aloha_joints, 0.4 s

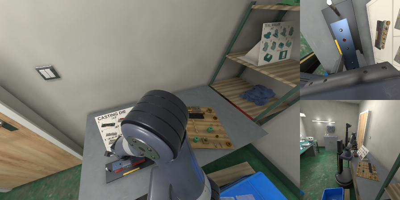R joints -72 34 113 0 32 -48, 166 319 87, 0 0 -100, 87 48 0, 40. Torso joints 537. Base. Head 9 45. Camera 20 168 765, 70 11 -71, 16 -99 0
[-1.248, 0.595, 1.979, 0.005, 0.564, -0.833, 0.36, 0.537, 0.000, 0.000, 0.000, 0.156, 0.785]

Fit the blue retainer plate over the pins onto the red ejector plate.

[-1.249, 0.668, 1.982, 0.006, 0.488, -0.833, 0.00, 0.537, 0.000, 0.000, 0.000, 0.157, 0.785]
